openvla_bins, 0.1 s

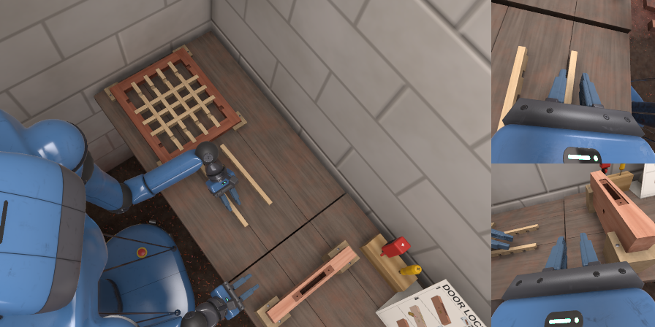R 16 371 1293, 72 -37 59, 58 78 -23, 28. L -45 141 1456, 36 79 50, -80 54 -27, 28. Base. Camera 1482, 9 -34 -94

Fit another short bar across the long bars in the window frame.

128 128 128 128 128 128 76 127 130 134 130 128 127 75 128 128 128
